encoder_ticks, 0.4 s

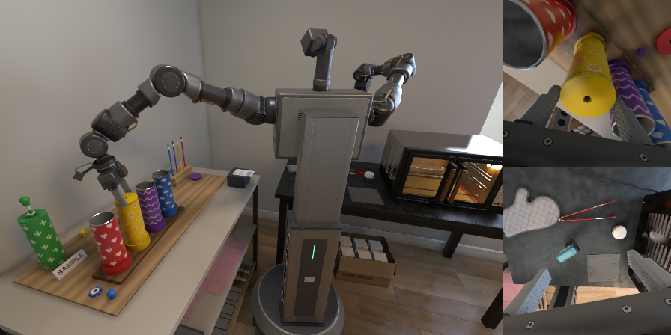R joints 126 38 -130 87 -76 29 133, 565 -389 1182, 0 0 -100, 0 -100 0, 110. L joints 49 131 -145 67 -9 62 -22, -246 719 1085, 8 -22 -97, 95 31 0, 74. Torso joints 843. Base. Camera -940 253 1532, 90 2 -43, 2 -100 0
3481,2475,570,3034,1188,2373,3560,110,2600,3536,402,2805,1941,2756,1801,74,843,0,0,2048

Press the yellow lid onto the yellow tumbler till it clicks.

3480,2475,568,3030,1188,2375,3555,110,2587,3542,413,2824,1942,2745,1803,90,843,0,0,2048
